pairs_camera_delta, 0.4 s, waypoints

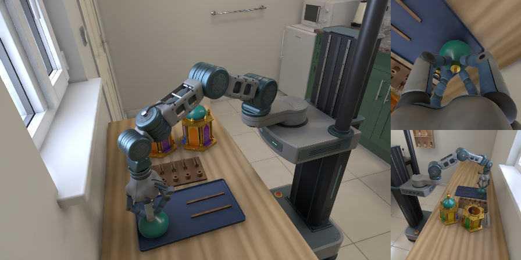R -145 259 812, 6 84 54, -96 20 -19, 30, tips 0 -25 157, 26 0 157, 0 24 157, -26 0 157. Base. Camera 730, -7 -84 -54

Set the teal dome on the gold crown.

grip=-13 thumb thumb_x=+0 thumb_y=+6 thumb_z=+0 index index_x=-6 index_y=+0 index_z=+0 middle middle_x=+0 middle_y=-8 middle_z=+0 ring ring_x=+6 ring_y=+0 ring_z=+0 | base forward=+0 left=+0 turn_left=+0.0
